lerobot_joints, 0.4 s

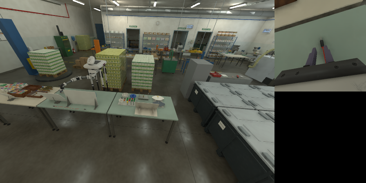R joints 75 90 -97 58 60 -78 81, 690 -606 43, -3 -57 -82, -100 5 1, 25. Torso joints 602. Base. Camera 2367 1305 1331, -83 -6 -55, -10 99 3
{"j1.pos": 75.2, "j2.pos": 90.3, "j3.pos": -96.9, "j4.pos": 58.0, "j5.pos": 59.6, "j6.pos": -77.5, "j7.pos": 80.9, "grip.pos": 23, "t1.pos": 601.8, "forward.pos": 0.0, "left.pos": 0.0, "turn_left.pos": 0.0}

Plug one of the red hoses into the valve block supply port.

{"j1.pos": 74.6, "j2.pos": 87.9, "j3.pos": -96.9, "j4.pos": 53.1, "j5.pos": 58.4, "j6.pos": -74.2, "j7.pos": 77.9, "grip.pos": 23, "t1.pos": 601.8, "forward.pos": 0.2, "left.pos": 0.0, "turn_left.pos": 0.0}
